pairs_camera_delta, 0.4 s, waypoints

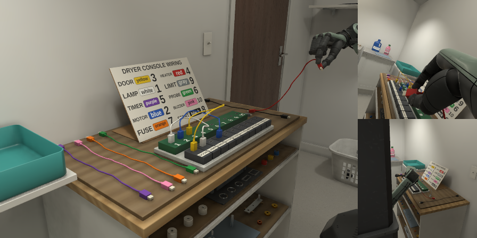R 522 -209 1076, -46 86 -20, -75 -51 -43, 2, tips 19 41 148, 23 71 150, 8 54 76, -13 51 67. Base. Camera 1267, 0 -95 -32

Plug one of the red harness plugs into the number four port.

position x=+13 y=-104 z=-57 rotation rx=-23.4 ry=+0.6 rz=+10.1 grip=-2 thumb thumb_x=+7 thumb_y=+33 thumb_z=-14 index index_x=+4 index_y=-33 index_z=-15 middle middle_x=+0 middle_y=+0 middle_z=+0 ring ring_x=+0 ring_y=-1 ring_z=+1 | base forward=+0 left=+0 turn_left=+0.0
